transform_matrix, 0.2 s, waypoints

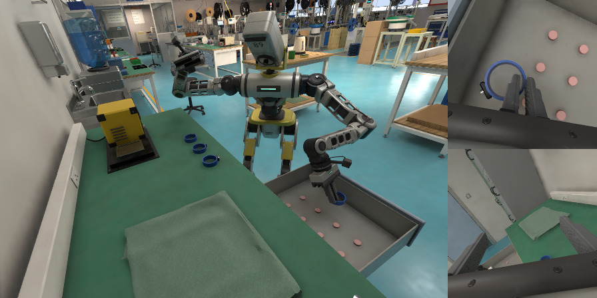R 412 -272 529, 91 41 -7, 38 -89 -26, 110. L 535 296 77, 29 41 -87, 82 -57 0, 10. Camera 1163 120 663, -80 -30 -52, -30 95 -8
right matrix: 0.167 0.380 0.910 0.412 -0.208 -0.888 0.409 -0.272 0.964 -0.258 -0.069 0.529; gripper: 0.110
left matrix: 0.489 0.824 0.285 0.535 0.715 -0.566 0.410 0.296 0.500 0.003 -0.866 0.077; gripper: 0.010

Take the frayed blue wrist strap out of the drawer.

left matrix: 0.595 0.726 0.344 0.546 0.630 -0.687 0.362 0.268 0.499 0.001 -0.866 0.088; gripper: 0.000
